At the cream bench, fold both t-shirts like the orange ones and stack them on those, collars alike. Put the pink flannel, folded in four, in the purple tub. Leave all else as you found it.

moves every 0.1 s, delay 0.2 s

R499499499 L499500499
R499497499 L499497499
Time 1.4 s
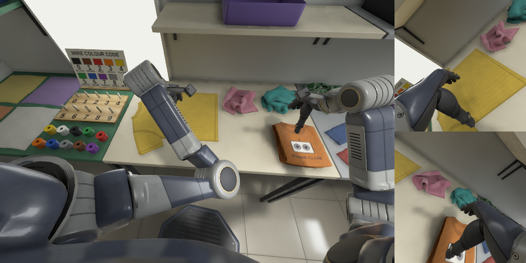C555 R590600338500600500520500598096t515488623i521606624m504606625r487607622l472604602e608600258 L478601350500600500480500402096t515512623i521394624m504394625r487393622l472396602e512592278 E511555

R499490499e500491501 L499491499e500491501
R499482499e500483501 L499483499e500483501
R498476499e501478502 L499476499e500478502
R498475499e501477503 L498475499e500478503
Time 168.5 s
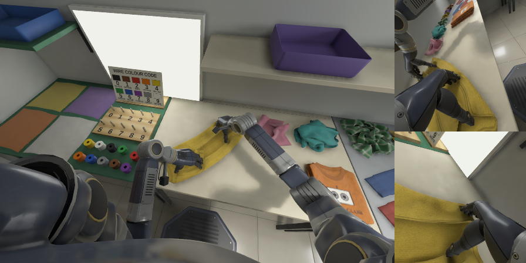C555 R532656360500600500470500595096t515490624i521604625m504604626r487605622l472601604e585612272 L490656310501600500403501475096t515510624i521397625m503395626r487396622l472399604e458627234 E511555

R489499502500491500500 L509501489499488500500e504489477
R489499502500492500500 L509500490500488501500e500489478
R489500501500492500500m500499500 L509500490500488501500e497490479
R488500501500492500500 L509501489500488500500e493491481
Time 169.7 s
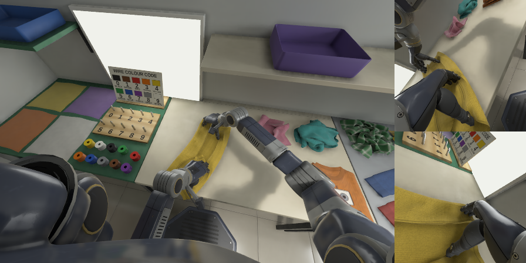C555 R517656363500600500437500578096t515490624i521604625m504604626r487605622l472601604e582606282 L501656298500600500433500425096t515510624i521397625m504396625r487396622l472399604e457613207 E511555

R490500498500493500500 L509501495500490500500e501496496
R492500498500495500500 L507501496500492500500e502498498
R493499498500496500500 L506501496499494501500i500502500e501500500
R495500498 L504501497499496501500i500502500m501500500e501501502
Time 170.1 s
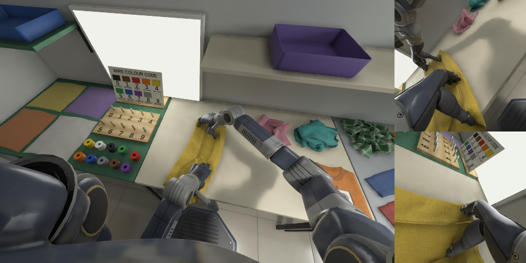C555 R512656362500600500429500570096t515490624i521604625m504604626r487605622l472601604e580604285 L506656295500600501448501415096t515510624i520400626m504397625r487396622l472399604e456611204 E511555

R498500499500499500500m500500499 Li500503501
Li500503501
Li500504501
Rm500501500 Lm500499500
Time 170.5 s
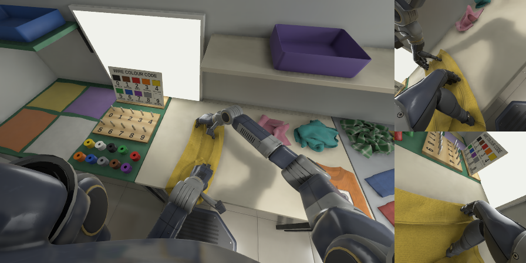C555 R510656362500600500426500567096t515490624i521604625m504604625r487605622l472601604e579604285 L507656294500600500454500411096t515510624i520402626m504397625r487396622l472399604e456610204 E511555

Li501504501
hold
R500497499t500501500i500499500m500498500r500498500l500501500 L499498499t500496501i500500501m500501500r500507500l500504502
R500490499 L499491500500502500500t500490502i500501500m500502500r500508500
R501484498500502500500t500504501i500497501m500498501r500493500l500496502 L498485501500503500500t500482503i500505500m500505500
R501480497500503500500t500502501m500498501r500498500l500499501 L496483502500503500500t501473503i500511501m500507501l500501500
R504479493500504500500t500504501r500494500l500497501 L492486504500503500500t501473500i500512500m500508500r500502500
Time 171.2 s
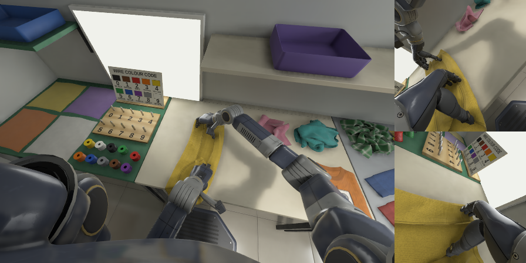C555 R511655362500600500426500567096t515491624i521603625m504603625r488603622l472602604e580604285 L507655294500600500453500412090t515506625i521404627m504398625r487401622l472403606e456611204 E511555

R509480487500506500500t500508502i500496501m500497500l500497501 L487492506499503500500t500512497i500494498m500501499r500502500l500503501
R514483479500508500500t500501500i500499500m500501500r500499500l500499500 L482496509500503500500t499513497i500498498m500507499r500510500l500506502
R519486473500510500500t500503501m500499500r500502500l500503499 L478498512500503500500t499508498i500503499m500512500r500512500l499506501
R524488468499511500500t500497499m500498500r500501500l499504498e520512472 L475499513500503500500t500495499i500509499r500512500l499503500
